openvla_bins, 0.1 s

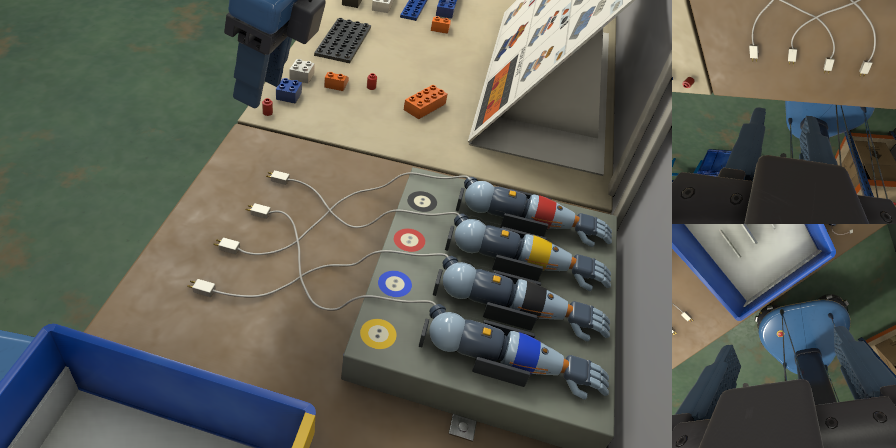R -287 24 366, -5 70 71, -66 52 -55, 94. L -82 -151 685, -24 62 74, -41 63 -66, 37. Camera 576, 5 -70 -71

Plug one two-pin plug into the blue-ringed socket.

128 128 128 128 128 128 255 131 135 130 130 121 125 99
